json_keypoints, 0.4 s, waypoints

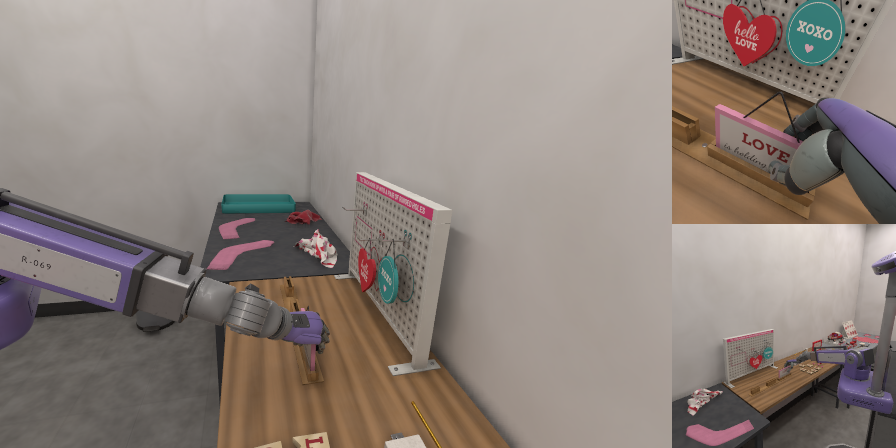R 634 -234 73, 27 36 -89, 94 -28 17, 23, tips 15 35 122, 21 74 123, 4 71 123, -13 68 119, -27 70 108. Base. Camera 276 -807 567, 57 77 -29, 81 -58 6
{"arm": {"points": [601.3, -276.9, 179.9, 613.4, -227.6, 69.1, 653.8, -239.5, 76.4], "thumb": [14.8, 34.7, 122.2], "index": [20.8, 73.9, 123.2], "middle": [3.8, 70.9, 123.3], "ring": [-12.9, 67.9, 119.3], "little": [-27.4, 69.6, 107.5]}, "base": [0.0, 0.0, 0.000]}

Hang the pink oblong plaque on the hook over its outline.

{"arm": {"points": [601.5, -276.7, 179.8, 622.3, -230.0, 70.5, 645.1, -236.8, 74.7], "thumb": [16.8, 49.6, 118.2], "index": [22.8, 69.9, 123.2], "middle": [3.8, 66.9, 124.3], "little": [-27.5, 69.0, 107.5]}}
